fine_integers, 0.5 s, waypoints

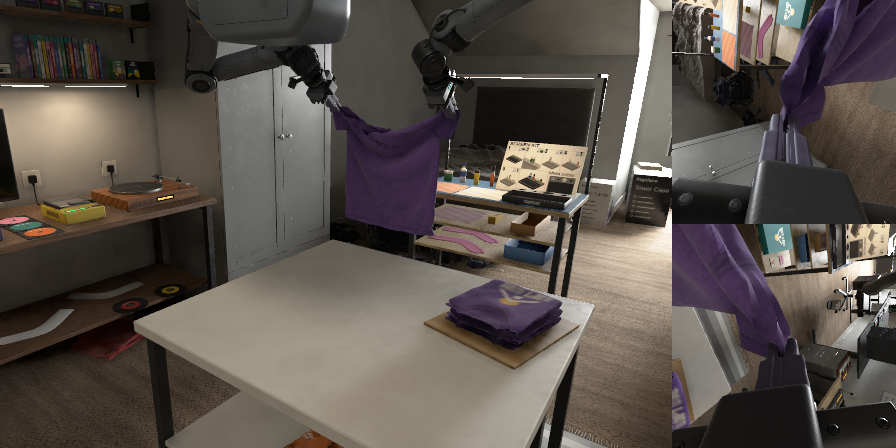R 443 -231 504, 76 0 -65, 65 0 76, 4. L 443 169 503, 77 0 -64, -64 0 -77, 3. Base. Camera -819 -774 577, 77 57 -29, 60 -80 1
44319,-23114,50364,17062,17032,7938,372,44322,16888,50294,-17022,16993,-7962,340,0,0,0

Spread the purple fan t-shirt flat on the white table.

44317,-23116,50843,17039,17021,7954,0,44379,16963,50725,-17000,16980,-7954,0,-21,-1,-2
